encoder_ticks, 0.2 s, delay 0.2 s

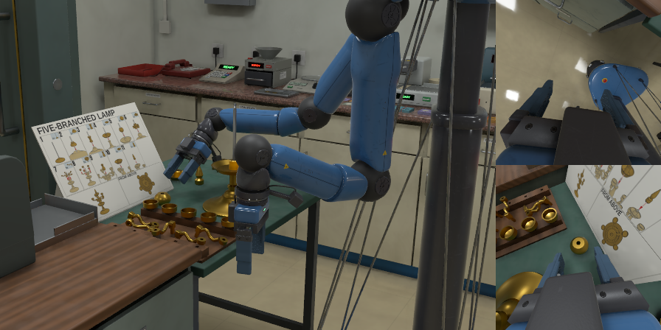R joints 8 25 62 47 -72 -77, 659 -138 78, 36 65 -67, 87 -49 0, 59. L joints 46 -9 124 0 -115 -46, 277 419 106, 0 0 -100, 0 -100 0, 94. Torso joints 648. Base. Camera -34 1625 673, 25 -93 -28, -96 -26 2
2136,2333,2755,2579,1225,1167,59,2571,1945,3460,2048,739,1525,94,648,0,0,2048

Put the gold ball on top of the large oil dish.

2132,2341,2717,2584,1250,1147,59,2571,1946,3459,2048,739,1525,94,649,0,0,2048
